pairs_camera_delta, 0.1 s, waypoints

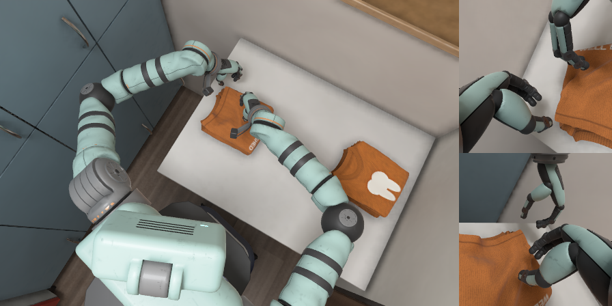R 44 -127 1113, -17 17 97, -8 -98 16, 30, tips 13 18 104, 18 60 105, 4 61 105. L -3 -222 1140, -3 29 96, -89 42 -16, 30, tips 12 -18 105, 18 -61 105, 4 -60 105. Base. Camera 1146, 0 -23 -97

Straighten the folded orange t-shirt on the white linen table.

R: position x=+38 y=-17 z=+8 rotation rx=-4.0 ry=+2.1 rz=+9.4 grip=-1 thumb thumb_x=+0 thumb_y=+0 thumb_z=+0 index index_x=+0 index_y=+0 index_z=+0 middle middle_x=+0 middle_y=+0 middle_z=+0 | L: position x=+13 y=+8 z=+3 rotation rx=-2.1 ry=-1.5 rz=-10.1 grip=+1 thumb thumb_x=+0 thumb_y=+0 thumb_z=+0 index index_x=+0 index_y=+0 index_z=+0 middle middle_x=+0 middle_y=+0 middle_z=+0 | base forward=+0 left=+0 turn_left=+0.0
